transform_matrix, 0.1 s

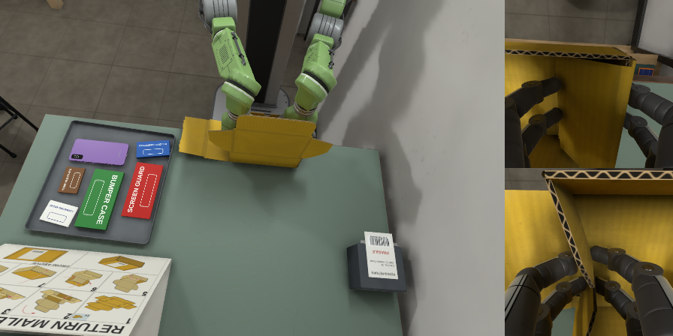R 529 -65 17, 0 0 -100, -4 100 0, 0, tips 18 -6 146, 18 8 146, -18 6 146, -18 -8 146. L 505 105 42, 0 0 -100, -3 100 0, 55, tips 18 36 147, 18 -35 146, -18 -36 146, -18 36 147. Base. Camera 976 -60 808, -41 6 -91, -7 99 10
right matrix: -0.999 -0.043 0.004 0.529 -0.043 0.999 0.004 -0.065 -0.004 0.004 -1.000 0.017; gripper: 0.000; thumb: 0.018 -0.006 0.146; index: 0.018 0.008 0.146; middle: -0.018 0.006 0.146; ring: -0.018 -0.008 0.146
left matrix: -0.999 -0.035 0.002 0.505 -0.035 0.999 -0.005 0.105 -0.002 -0.005 -1.000 0.042; gripper: 0.055; thumb: 0.018 0.036 0.147; index: 0.018 -0.035 0.146; middle: -0.018 -0.036 0.146; ring: -0.018 0.036 0.147
base: 0.000 0.000 0.000

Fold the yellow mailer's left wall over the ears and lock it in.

right matrix: -0.999 -0.046 -0.001 0.527 -0.046 0.999 0.004 -0.064 0.001 0.004 -1.000 0.007; thumb: 0.019 0.004 0.142; index: 0.018 -0.008 0.139; middle: -0.018 -0.007 0.140; ring: -0.018 0.007 0.140
left matrix: -0.999 -0.034 0.001 0.506 -0.034 0.999 0.000 0.106 -0.001 0.000 -1.000 0.041; index: 0.018 -0.036 0.147; middle: -0.018 -0.036 0.147
